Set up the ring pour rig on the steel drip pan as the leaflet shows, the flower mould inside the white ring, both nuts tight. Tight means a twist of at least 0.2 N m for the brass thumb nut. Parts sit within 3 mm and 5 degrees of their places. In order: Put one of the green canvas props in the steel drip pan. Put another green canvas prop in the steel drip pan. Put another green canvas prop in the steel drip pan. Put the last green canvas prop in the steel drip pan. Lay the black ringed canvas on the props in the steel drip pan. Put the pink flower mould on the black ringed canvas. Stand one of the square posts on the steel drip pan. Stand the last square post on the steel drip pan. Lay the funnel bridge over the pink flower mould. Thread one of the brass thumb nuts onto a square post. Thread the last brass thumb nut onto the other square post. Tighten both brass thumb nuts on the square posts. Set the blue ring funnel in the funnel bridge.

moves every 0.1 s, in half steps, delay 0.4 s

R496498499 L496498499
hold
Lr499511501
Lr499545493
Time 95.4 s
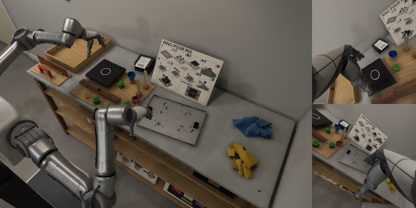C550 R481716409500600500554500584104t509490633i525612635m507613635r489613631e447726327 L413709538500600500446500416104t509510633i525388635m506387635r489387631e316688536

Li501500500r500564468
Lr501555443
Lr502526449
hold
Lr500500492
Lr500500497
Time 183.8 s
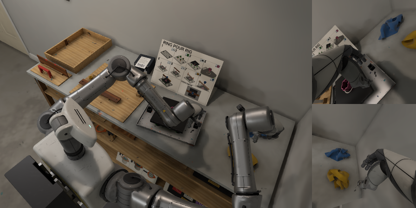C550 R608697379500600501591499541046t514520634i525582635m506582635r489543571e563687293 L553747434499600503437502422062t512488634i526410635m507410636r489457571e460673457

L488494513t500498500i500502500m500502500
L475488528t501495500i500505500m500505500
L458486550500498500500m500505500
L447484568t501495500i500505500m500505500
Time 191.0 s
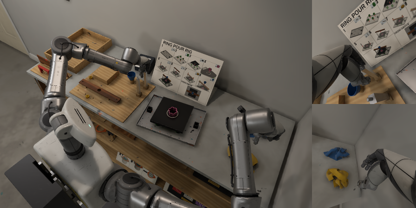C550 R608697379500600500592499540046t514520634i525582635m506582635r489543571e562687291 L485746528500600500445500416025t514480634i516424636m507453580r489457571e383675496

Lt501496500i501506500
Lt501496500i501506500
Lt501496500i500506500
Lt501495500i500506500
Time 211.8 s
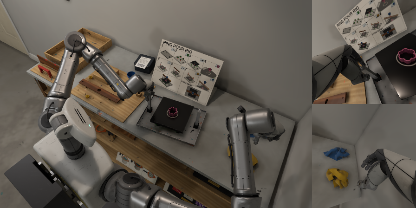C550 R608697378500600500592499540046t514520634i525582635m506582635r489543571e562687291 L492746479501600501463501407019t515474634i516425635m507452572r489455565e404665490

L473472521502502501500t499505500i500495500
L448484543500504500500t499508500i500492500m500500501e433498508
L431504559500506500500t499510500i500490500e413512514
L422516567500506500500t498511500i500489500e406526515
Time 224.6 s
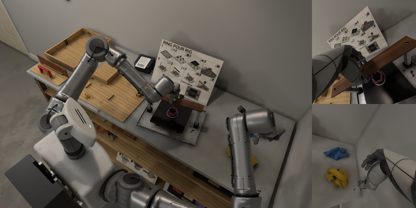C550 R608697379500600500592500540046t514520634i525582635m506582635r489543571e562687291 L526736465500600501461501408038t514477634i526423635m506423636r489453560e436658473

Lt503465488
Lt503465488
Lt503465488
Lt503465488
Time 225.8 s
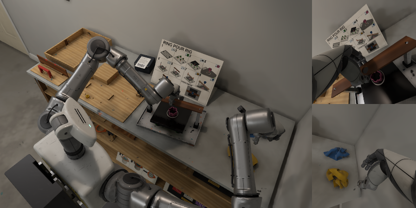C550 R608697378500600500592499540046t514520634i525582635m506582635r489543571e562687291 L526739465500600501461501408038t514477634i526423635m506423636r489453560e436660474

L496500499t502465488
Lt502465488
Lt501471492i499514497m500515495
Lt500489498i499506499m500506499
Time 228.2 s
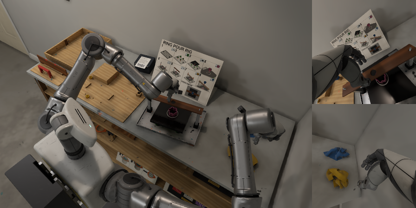C550 R609697378500600500592500540046t514520634i525582635m506582635r489543571e562687291 L523728467500600501461501408055t513485634i526413636m507414635r489456571e432655473

L411522556499496502500t501489499i499506499m500505499r500500498e418516532
L410520553499496502500t500499501i500501500m500501501r499500500e417518528
L407520554499496502500t500496500i500503500m500502500r499500500e414520525
L409520555500496500500t499504501i500498501m500499501r500500501e413522521
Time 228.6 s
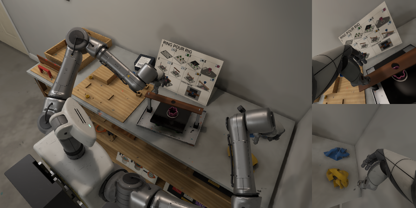C550 R608697379500600500592500540046t514520634i525582635m506582635r489543571e562687291 L504728478501600501464502407044t514480634i526420636m507419635r489456571e414653480

L409520555500496500500i500499500e412524516
L409520555499496502500i500498500e412526510
L409520555499494502500t500501500e411528506
L411520556e410530501
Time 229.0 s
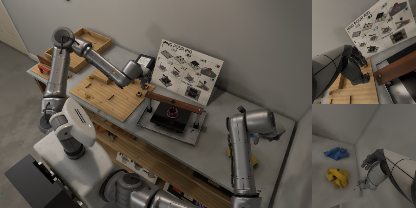C550 R608697378500600501592500540046t514520634i525582635m506582635r489543571e562687291 L485732490500600501466501406037t514476634i526423635m507421635r489456571e394657487

L411518556500496500500e412530495
L409520555500496500500e412530489
L409520555500496500500e415530484
L409520555500496500500e421528479
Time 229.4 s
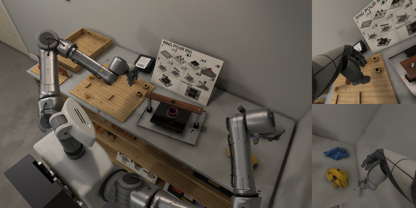C550 R608697378500600501592500540046t514520634i525582635m506582635r489543571e562687291 L465737502500600501470501405041t514478634i526421636m507421636r489456571e373662489

L409520555500496500500
L411518556500496500500
L409520555500494500500
L411520556
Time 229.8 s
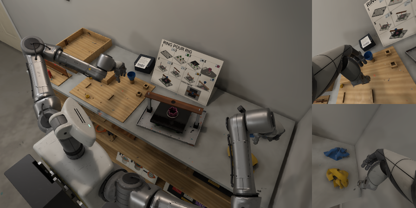C550 R608697379500600501592499540046t514520634i525582635m506582635r489543571e562687291 L446741515500600501472501404041t514478634i526421636m507421636r489456571e353669486

L412520554500496500500
L410518553500496500500
L410518553502496501500
L409518555502496501500
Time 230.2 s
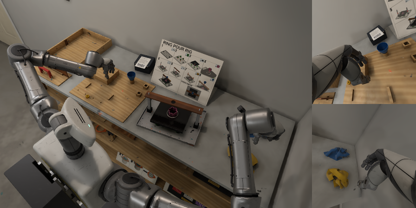C550 R608697379500600501592499540046t514520634i525582635m506582635r489543571e562687291 L427746527500600500475500403041t514478634i526421636m507421636r489456571e336675480

L412520554500494500500
L414528552
L419538550502496501500
L438554536502496501500
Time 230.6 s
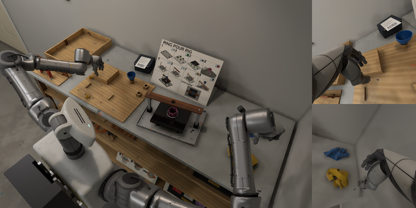C550 R608697379500600500592499540046t514520634i525582635m506582635r489543571e562687291 L407751539500600500478500403041t514478634i526421636m507421636r489456571e325680473

L460568522
L480560511
L493542502
L501520498
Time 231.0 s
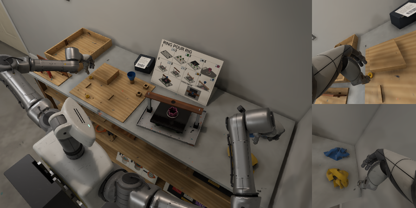C550 R608697379500600500592499540046t514520634i525582635m506582635r489543571e562687291 L389758550500600500481500402041t514478634i526421636m507421636r489456571e319682468

hold
hold
hold
hold
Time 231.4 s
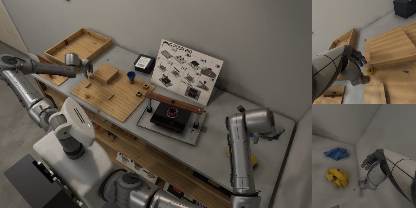C550 R608697379500600500592499540046t514520634i525582635m506582635r489543571e562687291 L386770552500600500481500402041t514478634i526421636m507421636r489456571e321684470

hold
hold
L503498497
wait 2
L503512497
L507524496t500497500i500502500m500502500
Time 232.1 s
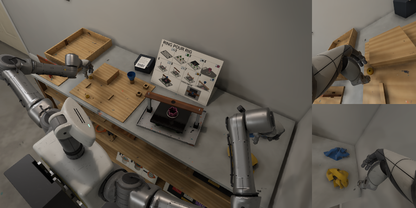C550 R608697379500600500592499540046t514520634i525582635m506582635r489543571e562687291 L386770552500600500481500402041t514478634i526421636m507421636r489456571e321684470

L505528497t500498500i500501500m500501500
L499526498t501493499i500503499m500503499r500500499
L499514498t500498500i500502500m500502500r500500501
L499504498t500498500r500500501
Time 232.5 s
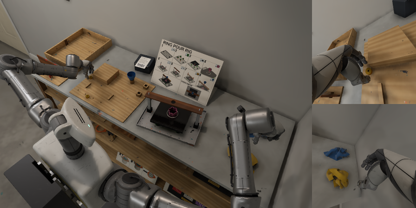C550 R608697379500600500592499540046t514520634i525582635m506582635r489543571e562687291 L387772552500600500481500402041t514478634i526421636m507421636r489456571e321684471

Lt500494499i500503500m500503499r500500499
Lt501489498i499506499m500506498r500500497
Lt501486497i499507499m500507498
L499488498t501489497i499506499m500506499r500500497
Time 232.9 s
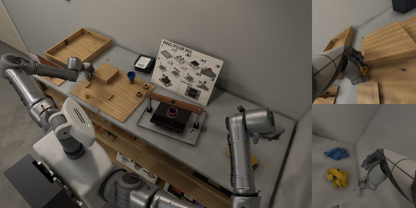C550 R608697379500600500592499540046t514520634i525582635m506582635r489543571e562687291 L387776552500600500481500402034t515474634i526424635m507423635r489456571e323685473

L499470498t500492498i500505499m500505499r500500497
L499458498t500493498m499506498r500500497
L499458498t499495499m499505499r500500497
L501468498t499496499i500502500r500499497
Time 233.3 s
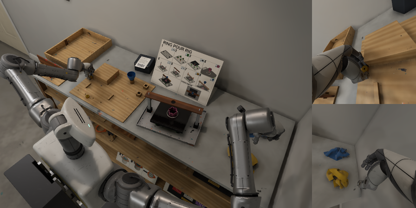C550 R608697379500600500592499540046t514520634i525582635m506582635r489543571e562687291 L387776552500600500481500402019t516464633i525429635m507428634r489456569e323685473

Lt499496499r500499497
L500496500t500495499r500499497
Lt500494499r500499497
Lt500494499
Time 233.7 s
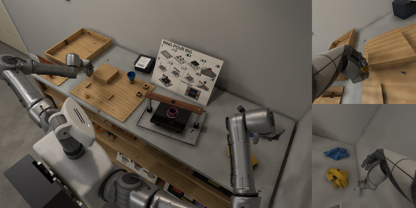C550 R608697379500600500592499540046t514520634i525582635m506582635r489543571e562687291 L387768552500600500481500402018t516464633i525431634m506429634r489456565e321684471

Lt500494499i500502500m501505499r500499499
Lt500494499r500499499
L501488496t500493498i500503499m500506498
L507470496500502500500t500492498
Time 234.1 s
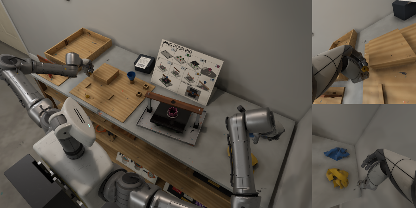C550 R608697379500600500592499540046t514520634i525582635m506582635r489543571e562687291 L387768552500600500481500402018t516465633i525431635m506429635r489455561e321684470

L529462487500506500500t500492498i499503499m499506498
L558464473500512500500t500492498m500506498
L584470462500518500500t500492498
L598474457500522500500t500492498e535488529
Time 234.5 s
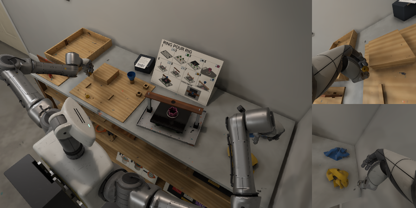C550 R608697379500600500592499540046t514520634i525582635m506582635r489543571e562687291 L388766551500600500481500402018t516465634i526432635m507430635r489454560e321684470

L600476458500522500500t500491497e543482531
L600476456500524500500t500492498e548488535
L598478455500524500500t500491498e550492535
L600478456500522500500t500492498e554488536
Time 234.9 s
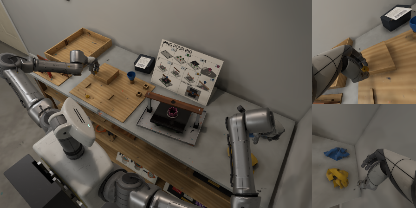C550 R608697379501600500592499540046t514520634i525582635m506582635r489543571e562687291 L402759546500600500471500404018t516465634i525432635m507430635r489454560e322683472

L600478456501522498500t500492498e561484534
L600478456501522498500t500491497m500507498
L598476455500522500500t500492497m500506498
L597476453500522500500t500492498i500502500
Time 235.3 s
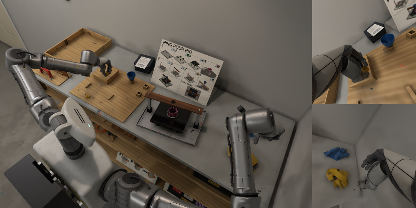C550 R608697379500600500592499540046t514520634i525582635m506582635r489543571e562687291 L424755537499600501455500411018t516465634i525432635m507430635r489454560e332680478

L595478452500522500500t500492498
L595478451501522498500t500491498i500503500m500507498e574480524
L594476448501522498500t500491497e578478518
L593476446501522498500t500490497e579482516
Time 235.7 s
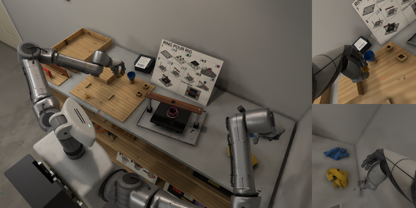C550 R608697379500600500592499540046t514520634i525582635m506582635r489543571e562687291 L446750527499600501441500420018t516465634i525432635m507430635r489454560e345676485

L593478446501522498500t500490497i499503499m499508497e580484513
L591478443500524500500t500490497
L589478443500522500500t500489497
L588476440501522498500t500491497m500507497
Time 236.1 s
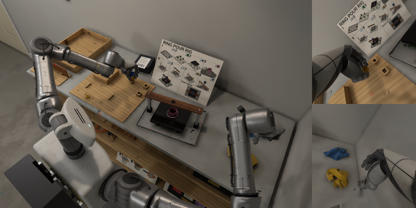C550 R608697379500600500592499540046t514520634i525582635m506582635r489543571e562687291 L468745517499600502428501430018t516465634i526432635m507430635r489454560e360672491

L588478440501522498500t500489497m500508497e584484497
L587478438501522498500t500492498i500502500m500506498e586482491
L585476435501522498500t500490497i500503499m500507497e584486489
L583478435501522498500t500489497m500508497e583490486
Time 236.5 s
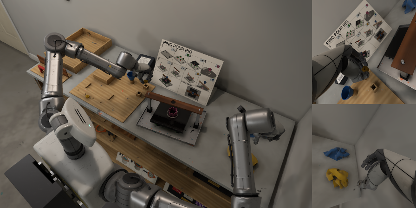C550 R608697379500600500592499540046t514520634i525582635m506582635r489543571e562687291 L488741505499600502417500444017t516464634i525432635m506430635r489454560e378668493

L582478432501520498500t500487496i499504498
L580478432500520500500t500487496
L580478432500522500500t500487496i499503499
L582478432501522498500t500489497e582496469
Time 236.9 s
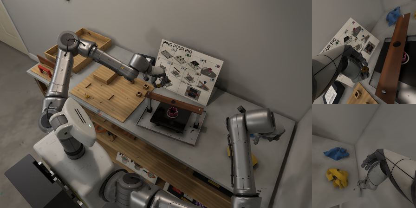C550 R608697378500600500592499540046t514520634i525582635m506582635r489543571e562687291 L508737491500600502409501459017t516465634i525432635m507430635r489454560e396665491

L582478432501520498500t500488496e583498464
L581476430501520498500t500488496e582502461
L581478430501522498500t500488496e582510461
L580476432501522498500t500488496e583512457
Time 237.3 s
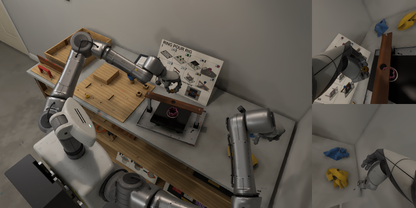C550 R608697378500600500592499540046t514520634i525582635m506582635r489543571e562687291 L527733476499600502404500474017t516465634i525432635m507430635r489454560e414663486

L577480435501520498500t500488496m500509496e580518454
L572480438501518498500t500488496e576522453
L556492452501514498500t500488496e559524463
L529512473501508498500t500488496e535522481
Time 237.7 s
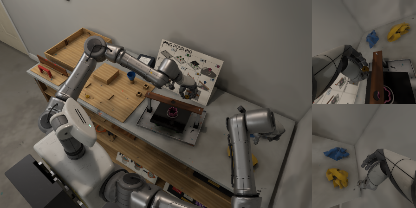C550 R608697378500600500592499540046t514520634i525582635m506582635r489543571e562687291 L546728461499600502401500490017t516464633i525432635m507430635r489454560e432662478

L507518492t500488497
L498508501t500488497
L496500501t500488497
Lt500488496
